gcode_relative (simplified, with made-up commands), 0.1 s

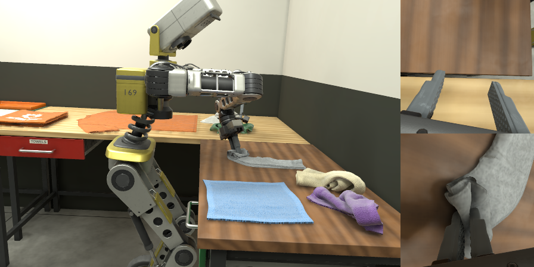R 347 -7 822, 27 -47 -84, 42 -72 55, 8. L 368 291 919, -10 -46 -88, -98 22 0, 55. Base. Camera 135 -1266 1184, 5 97 -22, 100 -4 5

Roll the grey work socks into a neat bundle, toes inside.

T1 G91 G1 X0.3 Y-0.5 Z5.6 A3.2 B1.9 C0.1 S6.8
